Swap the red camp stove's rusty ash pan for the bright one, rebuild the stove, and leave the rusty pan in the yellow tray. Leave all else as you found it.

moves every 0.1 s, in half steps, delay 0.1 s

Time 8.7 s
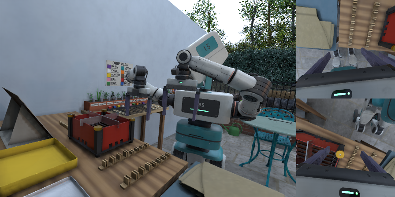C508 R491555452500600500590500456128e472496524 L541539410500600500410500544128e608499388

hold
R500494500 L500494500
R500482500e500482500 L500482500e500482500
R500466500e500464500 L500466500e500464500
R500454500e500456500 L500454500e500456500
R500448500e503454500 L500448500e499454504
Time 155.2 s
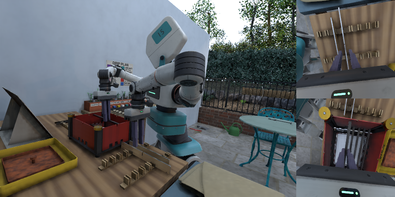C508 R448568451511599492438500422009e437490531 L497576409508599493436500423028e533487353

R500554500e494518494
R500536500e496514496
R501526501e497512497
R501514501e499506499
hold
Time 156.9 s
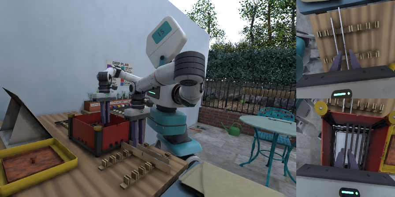C508 R443562454510599490431500428015e438487536 L497576409508599494436500423028e533487353

R422434557501544499500e515472558
R415440561501550499500
R410456563500552500500
R405478568500556500500
R407496566501554501500
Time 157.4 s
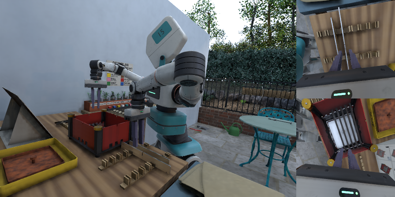C508 R419548472505599486405500468019e441484552 L497576409508599494436500423028e533487353

R419504557501546501500
R427516552501540501500e504504521
R427534552501542501500
R422548554501544501500
R417560559500548500500
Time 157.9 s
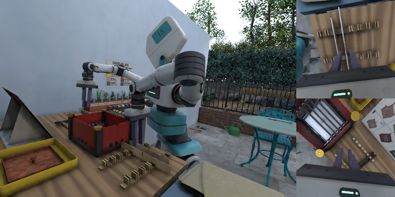C508 R398555487499599486401500510019e441487558 L497576409508599494436500423028e533487353

R413562563500550500500
R413562563501550501500
R415564561500548503500
R416564560500548503500
R432558550501540501500
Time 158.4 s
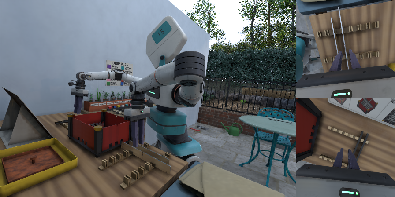C508 R375572504493599488416501554019e438497558 L497576409508599493436500423028e533487353

R457550531501524501500
R479534513500512503500
R493514504
hold
hold
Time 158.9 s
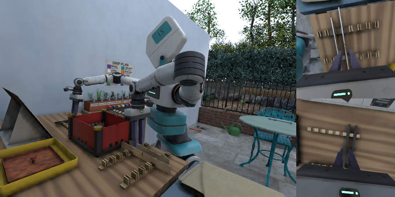C508 R369580509491599489423500564019e437502556 L497576409508599493436500423028e533487353

hold
hold
R499518499
R499536499
R500540500
R500532500500500500481e497508494
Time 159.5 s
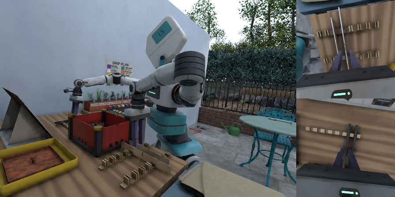C508 R368585509491599489423500564019e437504556 L497576409508599493436500423028e533487353

R500518500
hold
R501502499
R501498499
R503484497
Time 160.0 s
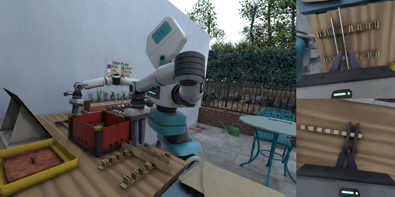C508 R368588509491599490423500564009e436504555 L497576409508599493436500423028e533487353

R509464494500498500500
R528444480500486500500
R550436468500472500500
R568432458500462500500
R578430451500456500500
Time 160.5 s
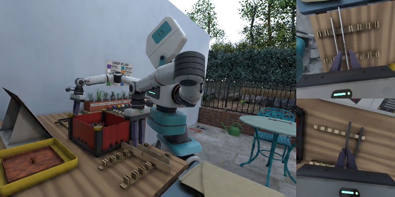C508 R376576504492599488415499552009e439497560 L497576409508599494436500423028e533487353

R584428446500454497500
R587430446500454497500
R588436444500452497500e510464496
R590444443499450499500
R595460440499448499500
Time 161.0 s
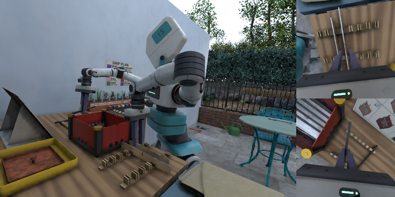C508 R397560491497599486401499515009e442489561 L497576409508599493436500423028e533487353

R600476439501446499500
R601484437501444499500
R602486436499444499500e496484462
R601490437499444499500e496484456
R600492439500444500500e493486448
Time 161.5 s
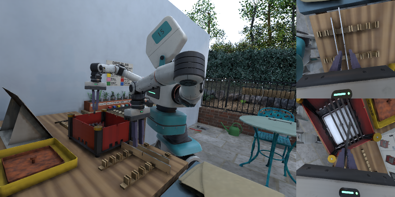C508 R427552472505599487409499459009e441484552 L497576409508599493436500423028e533487354

R598500440501446499500e492492441
R591506444500452497500e494496439
R571508455499462499500e496498450
R547504471499474499500
R523502486499486499500
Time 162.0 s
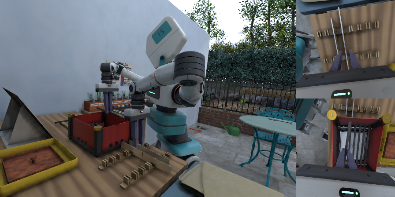C508 R450553457510599492435500424009e440482537 L497576409508599493436500423028e533487353

R507500496
hold
hold
R499522501
R499546501
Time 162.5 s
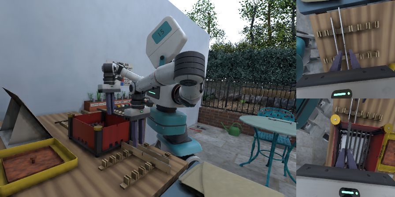C508 R452554456511599491438500421009e439483537 L497576409508599493436500423028e533487353

R500570500
R500584500
R500574500e490528490
R500554500e494516491
R500536500
